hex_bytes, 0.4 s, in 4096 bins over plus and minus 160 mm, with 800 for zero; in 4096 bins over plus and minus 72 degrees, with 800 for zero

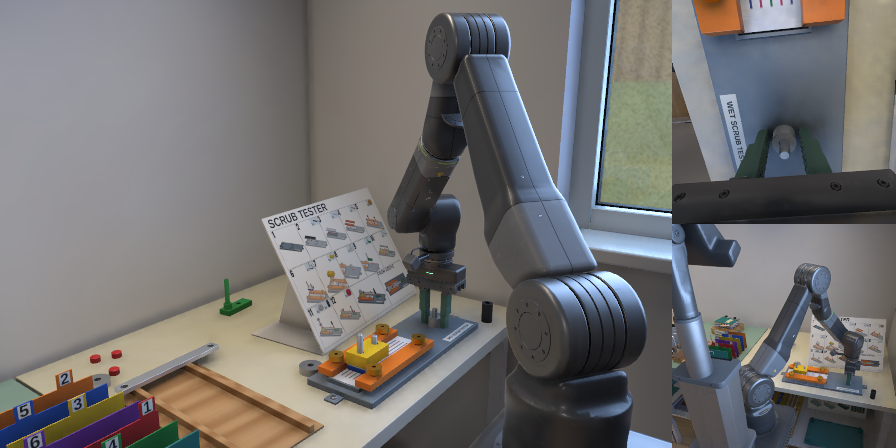R 198 481 1138, 0 100 0, -79 0 62, 33. Base. Camera 508, 0 24 97, 100 1 0

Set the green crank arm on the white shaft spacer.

8028206517FD7F97FAB2E800800800
